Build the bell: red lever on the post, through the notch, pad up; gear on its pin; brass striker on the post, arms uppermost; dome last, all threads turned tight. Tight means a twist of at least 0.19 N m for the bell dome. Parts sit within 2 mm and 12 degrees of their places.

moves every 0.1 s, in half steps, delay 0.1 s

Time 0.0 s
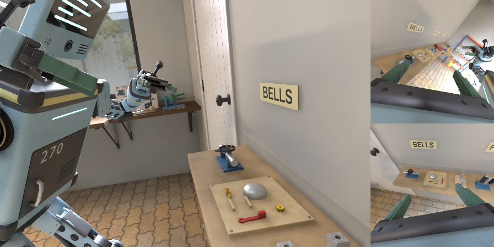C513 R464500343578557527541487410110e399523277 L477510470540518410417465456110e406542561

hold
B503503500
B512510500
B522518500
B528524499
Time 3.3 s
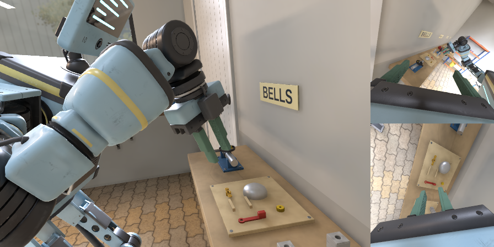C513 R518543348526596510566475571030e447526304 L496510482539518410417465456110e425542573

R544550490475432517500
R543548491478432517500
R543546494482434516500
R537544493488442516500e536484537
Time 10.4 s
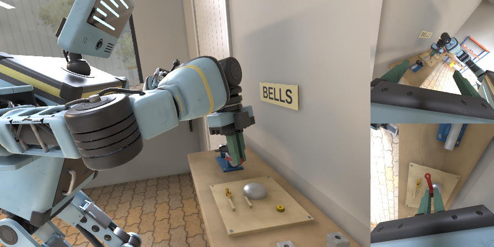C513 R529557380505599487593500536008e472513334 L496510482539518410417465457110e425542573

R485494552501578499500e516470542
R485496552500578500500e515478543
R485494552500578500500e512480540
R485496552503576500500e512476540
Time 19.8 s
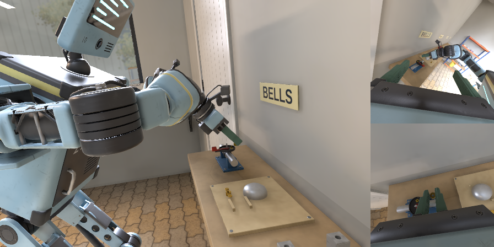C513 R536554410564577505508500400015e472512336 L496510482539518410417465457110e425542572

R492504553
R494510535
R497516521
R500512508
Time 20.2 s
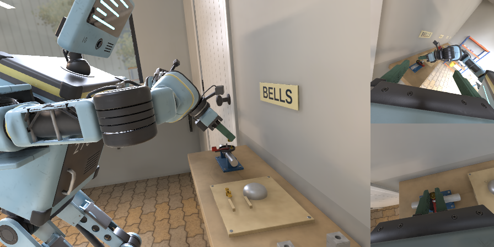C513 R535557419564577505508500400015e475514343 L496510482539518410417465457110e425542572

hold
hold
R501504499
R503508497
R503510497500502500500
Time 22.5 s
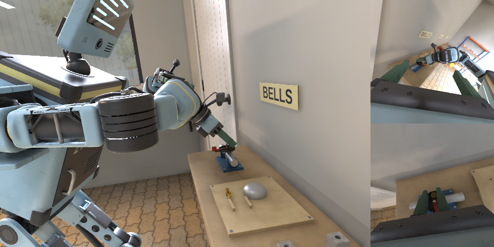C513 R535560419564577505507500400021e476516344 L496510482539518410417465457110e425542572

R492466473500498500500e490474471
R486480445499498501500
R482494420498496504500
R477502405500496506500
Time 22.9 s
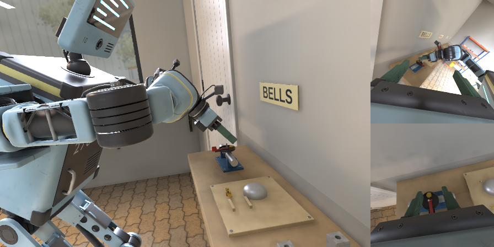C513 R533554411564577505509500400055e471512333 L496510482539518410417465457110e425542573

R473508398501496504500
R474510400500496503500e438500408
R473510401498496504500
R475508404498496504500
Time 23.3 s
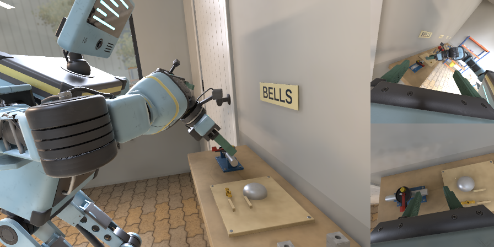C513 R526556386561579507512500401055e458513313 L496510482539518410417465457110e425542572

R480514418500496506500
R483518437500496506500
R488528457
R493536471
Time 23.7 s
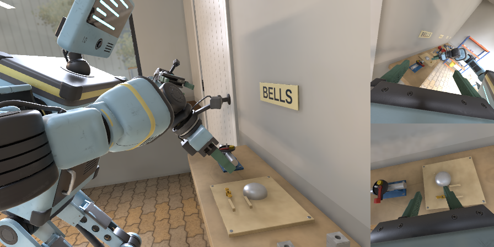C513 R522559372558581509515500401055e446516303 L496510482539518410417465457110e425542572

R497536484
R499528493
R500516500e501502501
Re501496501
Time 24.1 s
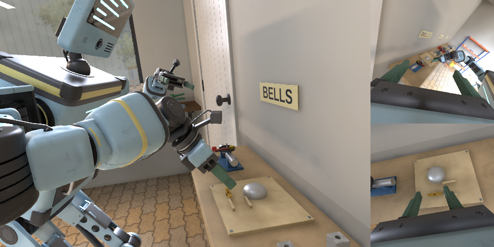C513 R521566369558581509515500401055e445518301 L496510482539518410417465457110e425542572

hold
hold
R501512499500502500496
R506522497
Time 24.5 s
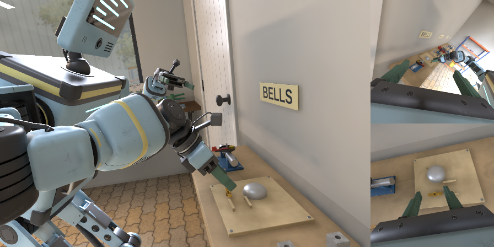C513 R522566369558581509515500401053e445518302 L496510482539518410417465457110e425542572

R504524499500502500500
R501522499
R500518500
R500514500
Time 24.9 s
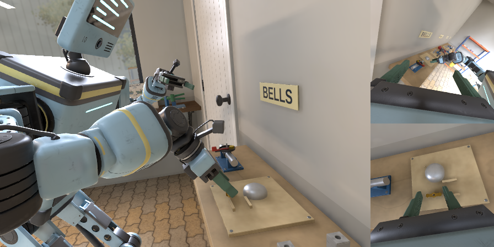C513 R522572368558581508514500401051e445521302 L496510482539518410417465457110e425542572

R500508500
hold
R499504499500500500485
hold
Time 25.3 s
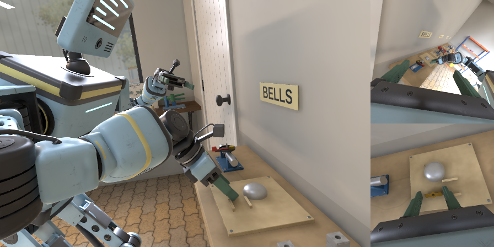C513 R522573368559581508514499401048e445521302 L496510482539518410417465457110e425542572

hold
hold
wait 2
R499484501
R500464503
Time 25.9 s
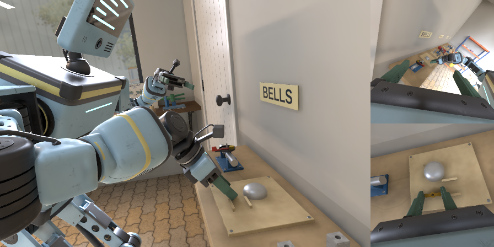C513 R522572368558581508514500401041e445521302 L496510482539518410417465457110e425542572

R504438513e512466508
R506428530e525460518
R510442556e543470536
R514466581e561482556
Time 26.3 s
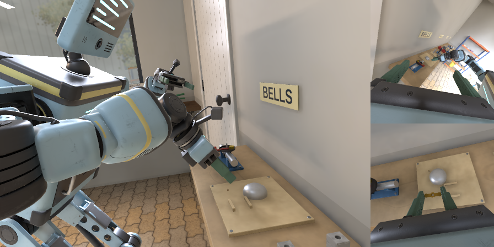C513 R523558375559581508514500401041e450514306 L496510482539518410417465457110e425542572

R515482594500498500500e566490567
R516484599e564492574
R515486597500498500500e558490577
R516486596e553490579
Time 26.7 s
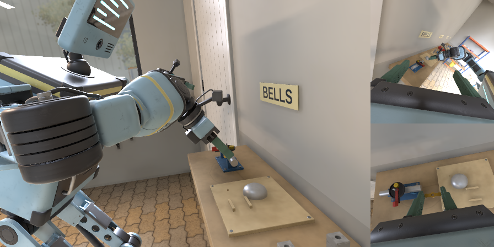C513 R527555394558581508514500401041e464512322 L496510482539518410417465457110e425542573

R515488589500498500500e544492576
R512490578e535494568
R510494561501498499500e524494554
R507500547
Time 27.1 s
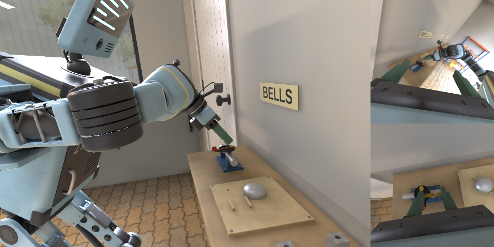C513 R530553414558581509516500401041e473510337 L496510482539518410417465457110e425542573

R506508530
R502514517
R501510507
hold
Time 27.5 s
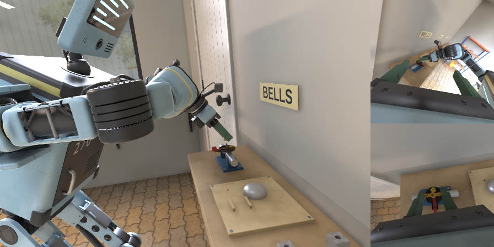C513 R531555419558581510516500401041e474511341 L496510482539518410417465457110e425542573

R500500500
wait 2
R500504500
R500508497500498500500
R500510497
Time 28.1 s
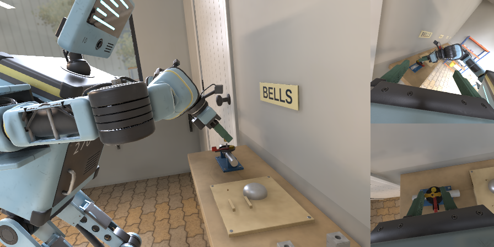C513 R531556419558581510517500401041e474512340 L496510482539518410417465457110e425542573

R500510500
R501510501
R500508500
R500506500
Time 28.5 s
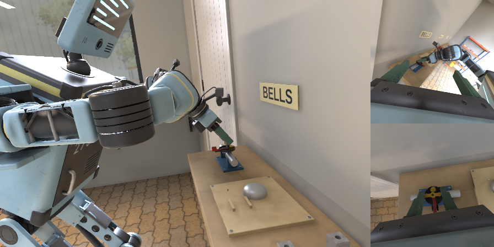C513 R532557419558581510517500401041e474513340 L496510482539518410417465457110e425542573

hold
hold
hold
R499504501
R499510501
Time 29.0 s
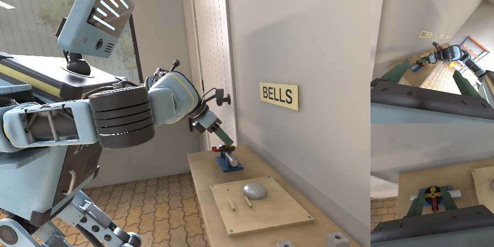C513 R532558419558581510517500401041e474513340 L496510482539518410417465457110e425542573

R499512499
R499510499
R499506499
hold
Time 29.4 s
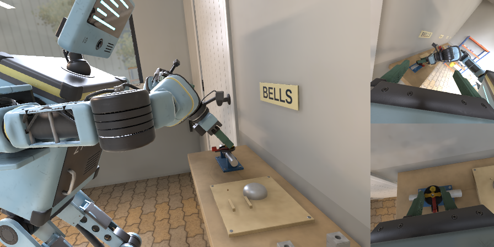C513 R532560419558581510517500401041e474515340 L496510482539518410417465457110e425542573

hold
R499500499499500501510
R499500499499500501508
R500498500
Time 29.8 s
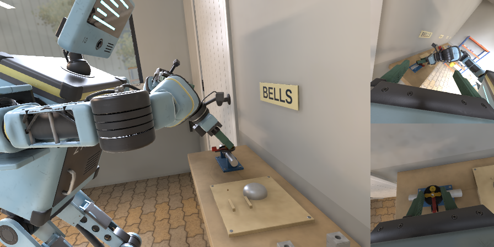C513 R531561419558581510517500401051e474515340 L496510482539518410417465457110e425542573

hold
hold
hold
R500482500
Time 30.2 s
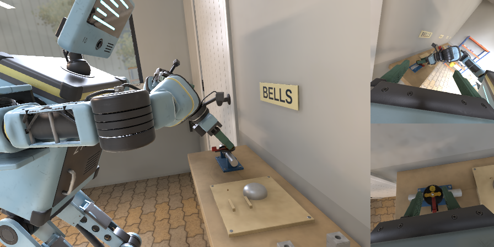C513 R531560419558581510517500401049e474514340 L496510482539518410417465457110e425542573

R500466497500500500527
R501466486494492503500
R503478470485482508500
R507492448475466514500
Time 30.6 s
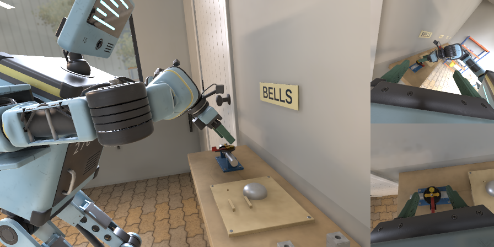C513 R532554415555583509524495403076e474510338 L496510482539518410417465457110e425542573

R508506428466452520500
R510510418465444521500
R510510418468442521500
R510510418470440524500
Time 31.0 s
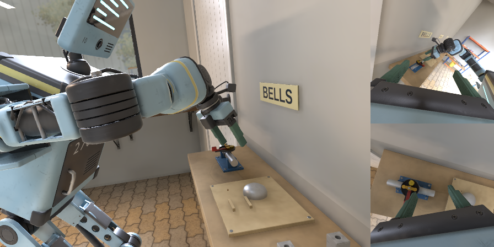C513 R533556396535594506566480427076e470507331 L496510482539518410417465457110e425542573

R509510417473440524500
R509510417476438524500
R508508420480436526500
R506508430485438525500
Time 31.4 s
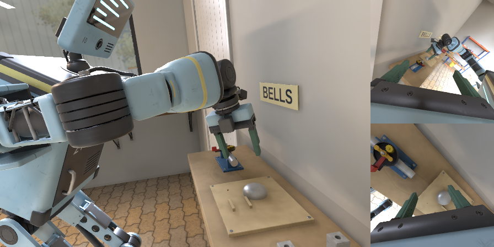C513 R534557380516599503592487463076e468507328 L496510482539518410417465457110e425542573

R504510442489444523500
R504512456492456518500
R503516470495470512500
R503526476497484506500
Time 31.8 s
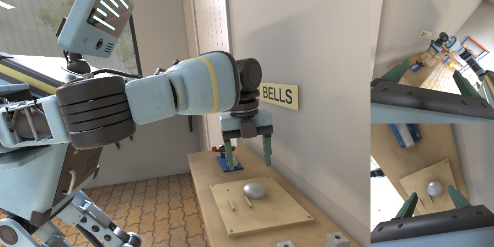C513 R535561370500600501600500498076e469509329 L496510482539518410417465457110e425542573

R504536480
R504534486
R502524493500500500500
R500514497
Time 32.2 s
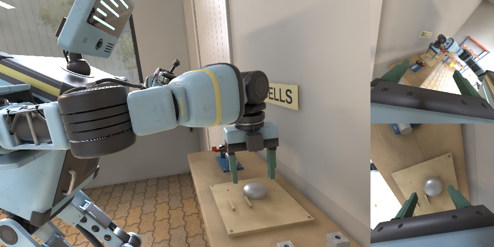C513 R535567367500600500600500499076e469512328 L496510482539518410417465457110e425542573

R500504500
hold
hold
hold
R500510500500500500496
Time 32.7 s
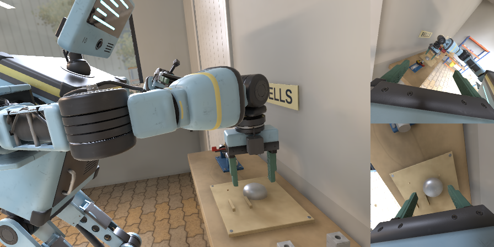C513 R535568367500600500600500499075e469512328 L496510482539518410417465457110e425542573

R500520500
R500524500
R500520500
R500516500
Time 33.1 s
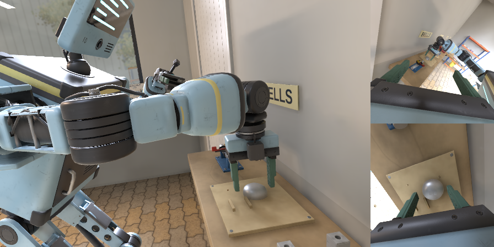C513 R535572367500600500600500499072e469514328 L496510482539518410417465457110e425542573

R500512500
R500508500
hold
hold
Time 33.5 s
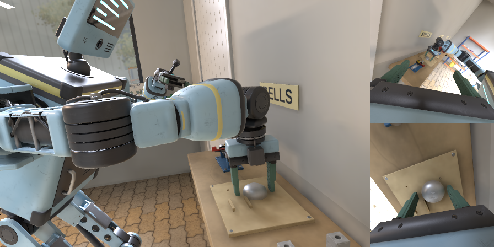C513 R535574367500600500600500499072e469515328 L496510482539518410417465457110e425542573

R501500499500500500476
hold
hold
hold
hold
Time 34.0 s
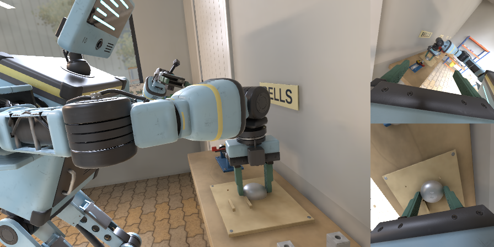C513 R536574367500600500600500499055e469515328 L496510482539518410417465457110e425542573

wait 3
R500480500500486500500e500482500
R500458503500472500500
R499436517500454500500
R500432533500438500500
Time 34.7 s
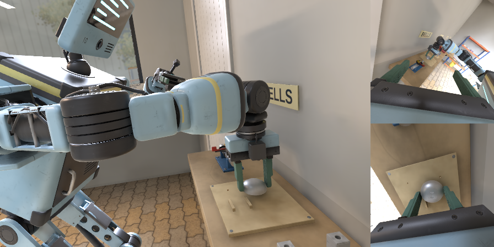C513 R536566368500600500598500520055e469511329 L496510482539518410417465457110e425542573

R500446551500430500500
R501468564499428501500
R502480577499426501500
R501484585500424500500
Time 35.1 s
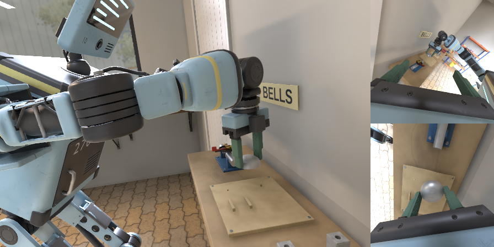C513 R536557380500600500578500563055e473507338 L496510482539518410417465457110e425542573

R500488586500424500500
R501490582500426500500
R503494581500426500500
R502496579500424500500
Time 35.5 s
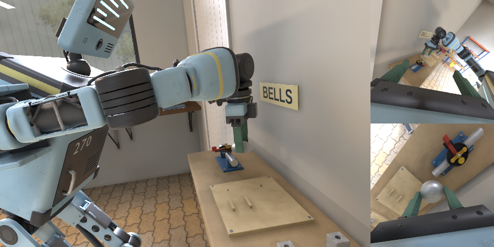C513 R537555400499600500524500597055e477506352 L496510482539518410417465457110e425542573

R500498578500424500500
R501498572500428497500
R501500564501436499500
R501500555500446500500
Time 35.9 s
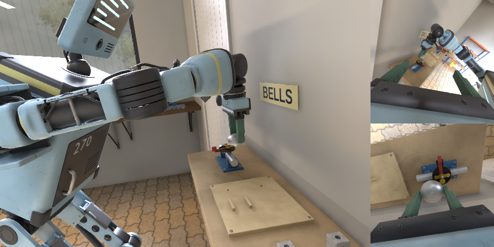C513 R537554417500600500470500595055e479506366 L496510482539518410417465457110e425542573

R501500540500462500500
R500500524500476500500
R501500510500490500500
hold
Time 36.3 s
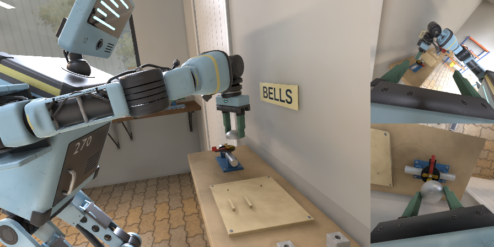C513 R537554423500600500451500587055e479506373 L496510482539518410417465457110e425542573

hold
R485502489
R468504483
R464508478
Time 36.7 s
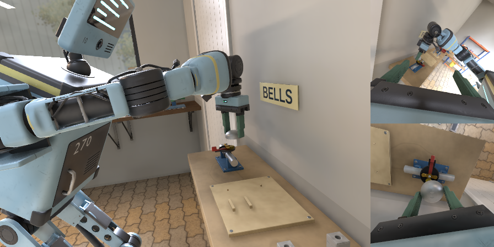C513 R535555422500600500451500587055e479507367 L496510482539518410417465457110e425542573

R468510483
R481516491
R493522498
R500520500
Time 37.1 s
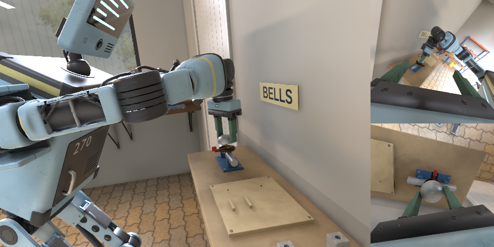C513 R530558419500600500451500587055e479509361 L496510482539518410417465457110e425542573

R500514500
R500510500
R500508500
R500506500
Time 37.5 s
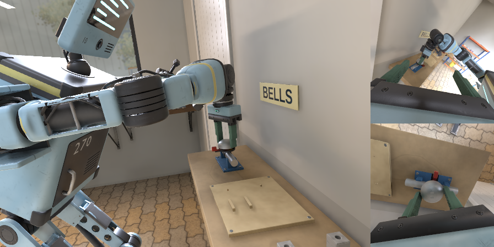C513 R530561419500600500451500587055e479510361 L496510482539518410417465457110e425542573

R500504500500498500504
hold
R500504500500500500500
hold
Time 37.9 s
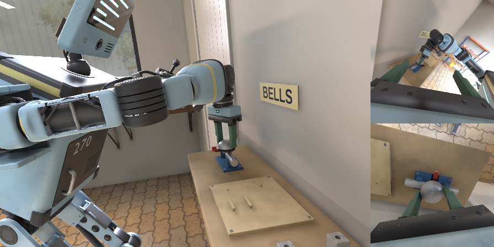C513 R530561419500600500451500587055e479510361 L496510482539518410417465457110e425542573

hold
R500504500500540500500
R500504500500582500500e499496499
R500504500500596500500
R500504500500598500500
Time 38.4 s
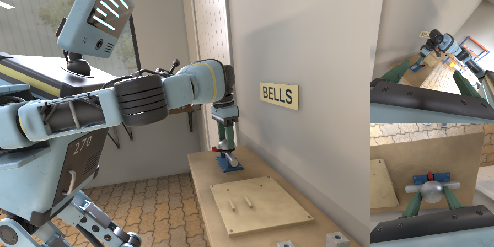C513 R530561419500600500506500600055e479509361 L496510482539518410417465457110e425542573

R500504500500598500500
R500504500500598500500
R500504500501598499500
R500504500501592499500
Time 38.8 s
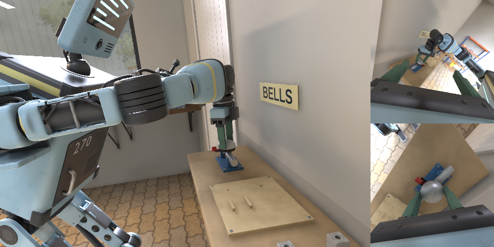C513 R530561419500600500571500570055e479509361 L496510482539518410417465457110e425542573

R500504500501556501500
R500504500501520501500
hold
hold
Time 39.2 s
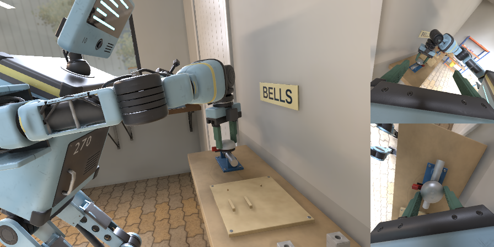C513 R530561419500600500582500557055e479509361 L496510482539518410417465457110e425542573

R500504500500500500510
R500504500500500500504
R500502500
R499494499
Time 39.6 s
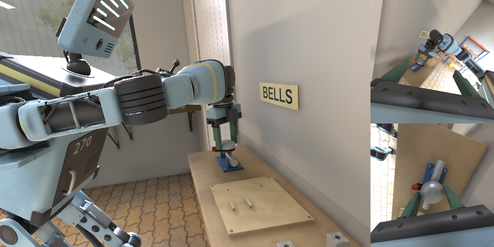C513 R530561419500600500582500557059e479509361 L496510482539518410417465457110e425542573

R497488500
hold
R500498500
hold
